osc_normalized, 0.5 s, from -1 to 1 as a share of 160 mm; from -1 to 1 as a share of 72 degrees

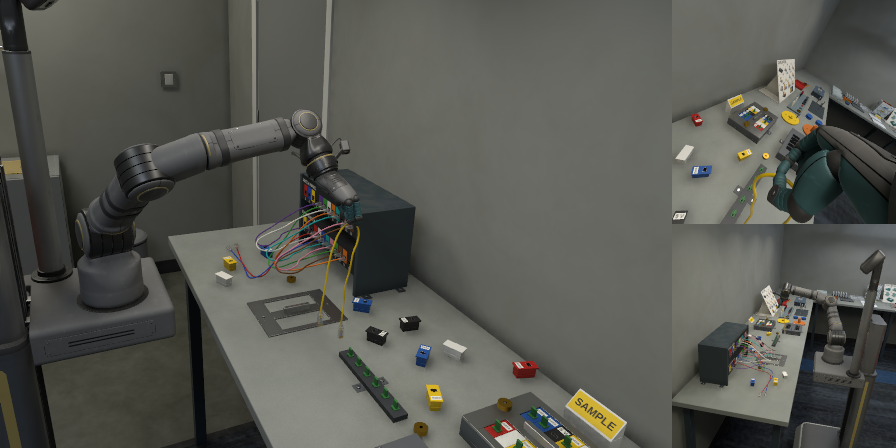R 495 -299 322, 29 -1 -96, -1 -100 0, 0, tips 14 31 91, 16 42 92, 5 38 53. Base. Camera -2 -1153 706, 44 82 -36, 89 -46 5

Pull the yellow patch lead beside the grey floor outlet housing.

[0.000, 0.000, 0.000, 0.000, 0.000, 0.000, 1.00, 0.000, 0.000, 0.000, 0.000, 0.000, 0.000, 0.000, 0.000, 0.000, 0.000, 0.000, 0.000]
